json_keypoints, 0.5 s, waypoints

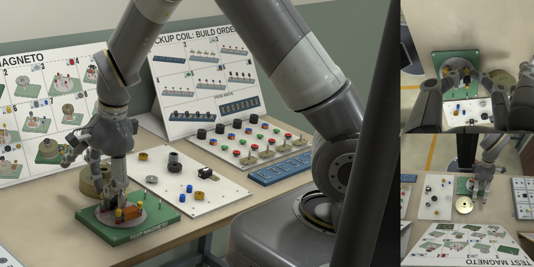R 570 79 77, 7 -1 -100, 99 -9 7, 8, tips 0 -17 175, 30 116 164, 0 15 178, -30 116 164. Camera -412 871 778, 62 -68 -40, -70 -71 11
{"arm": {"points": [561.4, 80.1, 196.3, 556.2, 80.6, 75.6, 584.2, 78.0, 77.6], "thumb": [0.0, -16.7, 175.4], "index": [30.3, 115.7, 164.5], "middle": [0.0, 14.8, 177.9], "ring": [-30.3, 115.6, 163.8]}}

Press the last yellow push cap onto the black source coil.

{"arm": {"points": [560.6, 78.7, 179.1, 559.5, 78.9, 58.7, 579.4, 77.0, 60.2], "thumb": [0.0, -15.4, 174.8], "index": [30.3, 115.6, 164.6], "middle": [0.0, 12.0, 176.3], "ring": [-30.3, 116.1, 163.6]}}
